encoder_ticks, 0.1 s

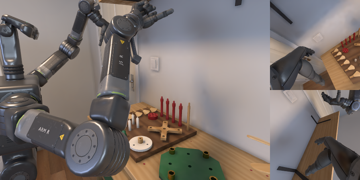R joints 88 65 -34 112 55 -32 -56, 516 -305 548, 90 -23 37, 17 97 19, 96, tips 15 -12 123, 24 105 124, 6 106 125, -10 40 67, -21 39 60. L joints 128 19 -61 70 76 -115 48, 482 104 452, 0 0 -100, -100 0 0, 96, tips 15 12 123, 21 -106 124, 4 -106 125, -13 -107 122, -28 -104 102. Torso joints 249. Base. Camera 113 -785 437, 49 83 -27, 86 -52 -4
3051,2785,1659,3320,2669,1684,1414,96,15,-12,123,24,105,124,6,106,125,-10,40,67,-21,39,60,3503,2260,1359,2847,2917,738,2592,96,15,12,123,21,-106,124,4,-106,125,-13,-107,122,-28,-104,102,249,0,0,2048

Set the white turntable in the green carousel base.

3130,2735,1651,3310,2733,1518,1497,96,15,-12,123,24,105,124,6,106,125,-10,40,67,-21,39,60,3504,2260,1359,2847,2917,738,2592,96,15,12,123,21,-106,124,4,-106,125,-13,-107,122,-28,-104,102,249,0,0,2048
